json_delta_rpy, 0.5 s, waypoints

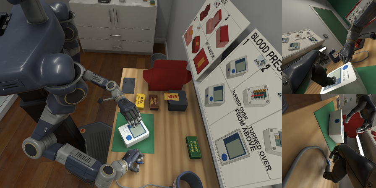R 286 -402 784, 59 -27 -77, 46 89 4, 14, tips 17 27 106, 18 67 108, 6 43 74, -10 40 66, -22 39 60. L 294 -229 880, 19 -68 -71, -19 68 -71, 54, tips 15 -12 124, 21 -81 126, 4 -82 125, -12 -82 122, -27 -84 109. Base. Camera 187 -625 1606, 23 61 -76, 95 -32 3

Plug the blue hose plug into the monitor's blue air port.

{"right": {"position": {"x": -0.5, "y": -0.3, "z": -5.6}, "rotation": {"roll": 0.0, "pitch": 0.1, "yaw": -0.1}, "grip": 0.08, "thumb": {"thumb_x": 0.3, "thumb_y": 4.2, "thumb_z": 0.5}, "index": {"index_x": -0.1, "index_y": -4.4, "index_z": -0.1}, "middle": {"middle_x": 0.0, "middle_y": 0.0, "middle_z": 0.1}, "ring": {"ring_x": 0.0, "ring_y": 0.0, "ring_z": 0.1}, "little": {"little_x": 0.3, "little_y": 0.0, "little_z": 0.1}}, "left": {"position": {"x": 0.0, "y": -0.1, "z": 0.0}, "grip": 0.57, "thumb": {"thumb_x": 0.1, "thumb_y": 0.3, "thumb_z": 0.0}, "index": {"index_x": 0.0, "index_y": -0.1, "index_z": 0.0}, "middle": {"middle_x": 0.0, "middle_y": -0.2, "middle_z": 0.2}, "ring": {"ring_x": 0.0, "ring_y": 0.2, "ring_z": 0.0}, "little": {"little_x": 0.0, "little_y": 0.0, "little_z": -0.1}}, "base": {"forward": 0.1, "left": -0.1, "turn_left": 0.0}}
